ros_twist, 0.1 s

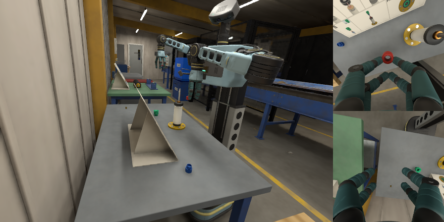R 219 -505 351, 0 0 -100, 5 100 0, 56, tips 18 -36 131, 19 36 131, -19 36 131, -19 -36 131. L 322 115 237, 2 1 -100, -54 -84 -2, 16, tips 19 15 131, 19 -18 132, -19 -6 128, -19 6 128. Base. Camera 817 717 401, -47 -83 -31, -88 47 6

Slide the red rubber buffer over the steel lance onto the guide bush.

right_twist: {linear: {x: 0.000, y: 0.000, z: 0.000}, angular: {x: 0.00, y: 0.00, z: 0.00}}
right_gripper: {position: 0.056}
right_thumb: {thumb_x: 0.000, thumb_y: 0.000, thumb_z: 0.000}
right_index: {index_x: 0.000, index_y: 0.000, index_z: 0.000}
right_middle: {middle_x: 0.000, middle_y: 0.000, middle_z: 0.000}
right_ring: {ring_x: 0.000, ring_y: 0.000, ring_z: 0.000}
left_twist: {linear: {x: -0.050, y: -0.220, z: 0.109}, angular: {x: 0.00, y: 0.04, z: -0.65}}
left_gripper: {position: 0.002}
left_thumb: {thumb_x: 0.000, thumb_y: 0.000, thumb_z: 0.000}
left_index: {index_x: 0.000, index_y: 0.000, index_z: 0.000}
left_middle: {middle_x: 0.000, middle_y: 0.000, middle_z: 0.000}
left_ring: {ring_x: 0.000, ring_y: 0.000, ring_z: 0.000}
cmd_vel: {linear: {x: 0.000, y: 0.000}, angular: {z: 0.00}}
